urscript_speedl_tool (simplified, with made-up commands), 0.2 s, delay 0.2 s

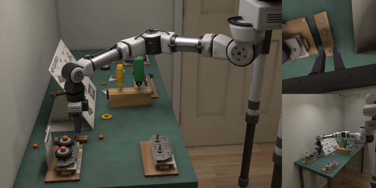R -248 723 1303, 0 100 0, -6 0 100, 20. Base. Camera 781, -1 41 91, 100 1 0

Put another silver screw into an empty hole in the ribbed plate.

speedl(in_tool([0.061, -0.002, 0.020, 0.00, 0.00, 0.00]), a=5)
rq_move(209)
set_base([0.000, 0.000, 0.00])
